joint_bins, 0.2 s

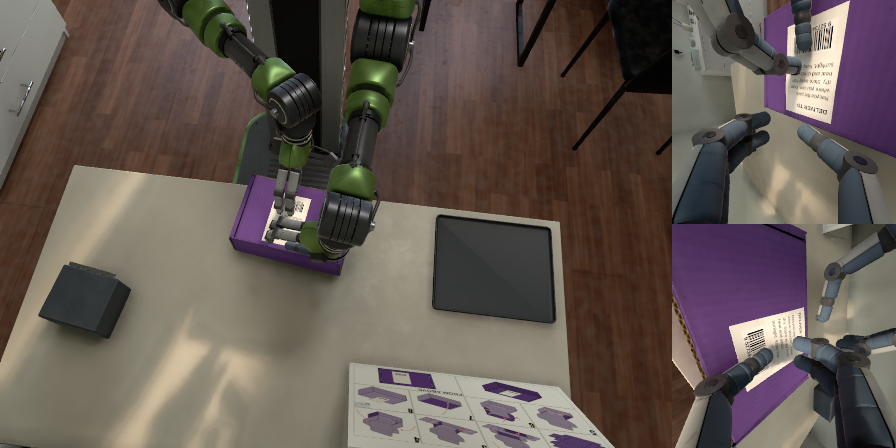R joints -47 3 92 -3 -92 54, 456 63 107, 69 -7 -72, 71 -8 70, 21, tips 0 -21 146, 12 18 146, -12 18 147. L joints -4 17 75 8 -94 -97, 542 68 127, -17 -73 -66, 13 65 -75, 30, tips 0 24 145, 12 -23 147, -12 -23 146. Torso joints 757. Base. Camera 879 194 1034, -39 -3 -92, -12 99 2

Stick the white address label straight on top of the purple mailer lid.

128 128 128 128 128 128 81 128 128 128 128 128 128 128 128 128 144 119 140 132 126 129 60 128 128 128 128 128 128 128 128 128 128 128 128 128
